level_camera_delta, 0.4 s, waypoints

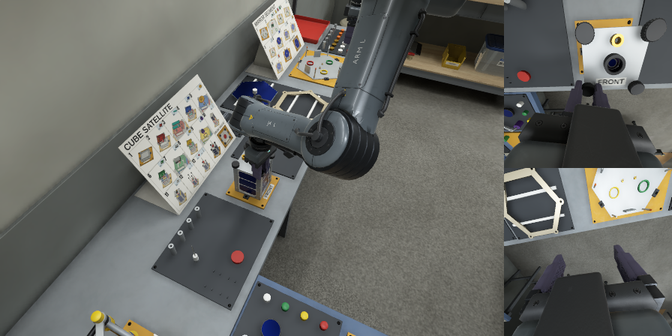R 420 584 1238, 0 100 0, 43 0 90, 94. L 28 711 588, 0 100 0, 62 0 79, 24. Base. Camera 862, 0 76 65, 100 0 0

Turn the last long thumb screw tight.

R500500500 L500500500500599500477 B500500500
